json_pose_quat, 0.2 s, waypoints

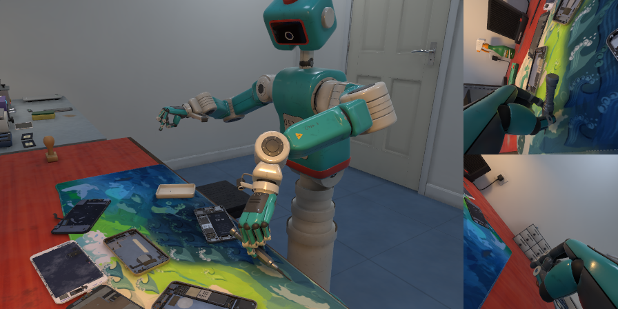R 409 -220 864, 67 3 -74, 74 4 67, 0, tips 14 29 53, 12 32 82, 4 29 49, -6 27 43, -15 25 40. L 458 332 784, -9 23 -97, -92 -38 0, 4, tips 10 -21 83, 10 -41 83, 4 -29 42, -6 -27 38, -14 -27 34. Camera 745 728 1108, -49 -81 -31, -85 52 -1
{"right": {"position": [0.409, -0.220, 0.864], "rotation": [0.248, 0.643, 0.676, 0.260], "gripper": 0.000, "thumb": [0.014, 0.029, 0.053], "index": [0.012, 0.032, 0.082], "middle": [0.004, 0.029, 0.049], "ring": [-0.006, 0.027, 0.043], "little": [-0.015, 0.025, 0.040]}, "left": {"position": [0.458, 0.332, 0.784], "rotation": [0.069, -0.824, 0.553, 0.102], "gripper": 0.004, "thumb": [0.010, -0.021, 0.083], "index": [0.010, -0.041, 0.083], "middle": [0.004, -0.029, 0.042], "ring": [-0.006, -0.027, 0.038], "little": [-0.014, -0.027, 0.034]}}

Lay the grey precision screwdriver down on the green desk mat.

{"right": {"rotation": [0.248, 0.643, 0.676, 0.261], "index": [0.012, 0.031, 0.082], "little": [-0.014, 0.026, 0.040]}, "left": {"position": [0.459, 0.328, 0.773], "rotation": [0.101, -0.815, 0.551, 0.149], "gripper": 0.000, "thumb": [0.010, -0.032, 0.080], "index": [0.012, -0.032, 0.079], "middle": [0.004, -0.029, 0.043], "little": [-0.013, -0.027, 0.034]}}
